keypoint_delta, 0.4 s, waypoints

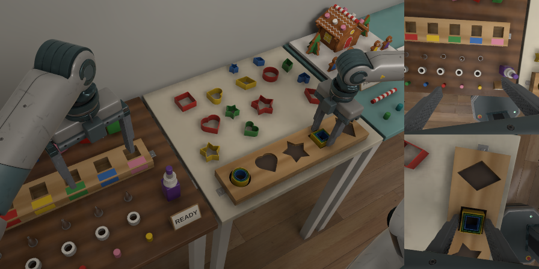R 378 816 670, 0 100 0, 49 0 -87, 56. L -200 612 417, 0 100 0, 76 0 65, 128. Base. Camera 865, 1 78 63, 100 -2 0

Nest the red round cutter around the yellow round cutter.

R472481576500499501500500501 L500500500500500500500500500 B500500500
